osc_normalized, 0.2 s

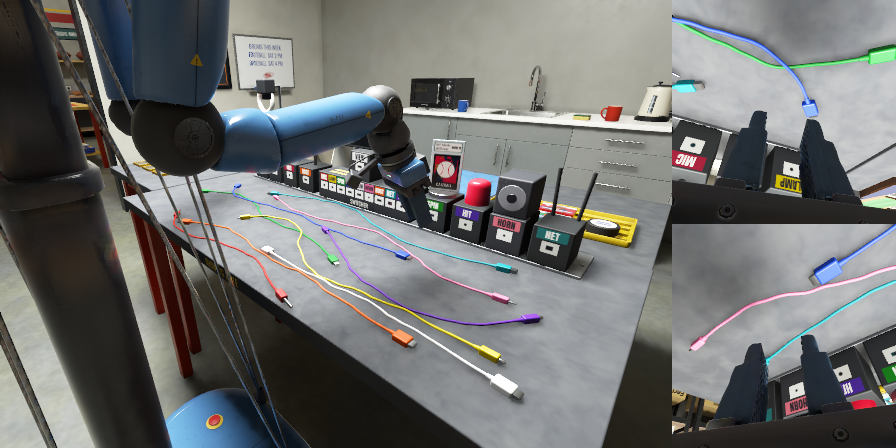R 402 -277 124, 38 -18 -91, 43 90 0, 30. L 382 470 123, 41 9 -91, -22 98 0, 30. Base. Camera -158 -619 377, 64 66 -39, 71 -70 -1

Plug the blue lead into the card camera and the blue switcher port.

[0.000, 0.000, 0.000, 0.000, 0.000, 0.000, 0.36, 0.000, 0.000, 0.000, 0.000, 0.000, 0.000, 0.36, 0.046, 0.037, 0.011]
